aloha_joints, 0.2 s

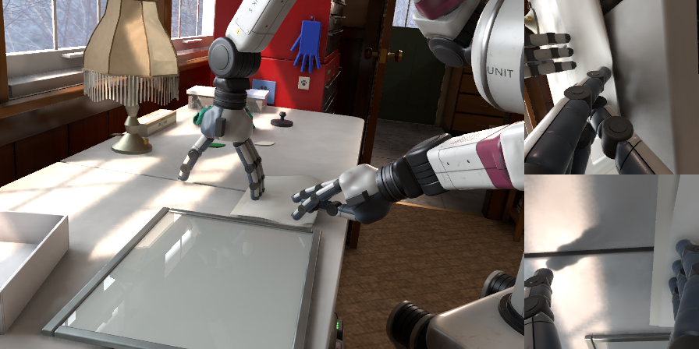R joints 148 -2 -33 111 -121 31 -28, 536 -425 760, 3 -3 -100, -71 71 -4, 126, tips 0 -75 145, 23 74 147, 0 74 146, -23 74 147. L joints 105 -1 64 111 13 45 -96, 453 -241 750, 30 -75 -59, -22 54 -81, 0, tips 0 -26 140, 23 -10 156, 0 -37 158, -23 -10 156. Torso joints 91. Camera 987 383 1080, -53 -79 -31, -84 53 9
[1.835, -0.016, 1.118, 1.933, 0.230, 0.785, -1.675, 0.00, 0.000, -0.026, 0.140, 0.023, -0.010, 0.156, 0.000, -0.037, 0.158, -0.023, -0.010, 0.156, 2.590, -0.034, -0.583, 1.934, -2.114, 0.550, -0.490, 1.00, 0.000, -0.075, 0.145, 0.023, 0.074, 0.147, 0.000, 0.074, 0.146, -0.023, 0.074, 0.147, 0.091]

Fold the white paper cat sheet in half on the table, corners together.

[1.713, 0.034, 1.217, 1.928, 0.270, 0.816, -1.861, 0.00, 0.000, -0.038, 0.131, 0.023, -0.010, 0.155, 0.000, -0.011, 0.156, -0.023, -0.010, 0.155, 2.588, -0.030, -0.573, 1.938, -2.101, 0.527, -0.500, 1.00, 0.000, -0.075, 0.145, 0.023, 0.072, 0.147, 0.000, 0.073, 0.147, -0.023, 0.072, 0.147, 0.092]
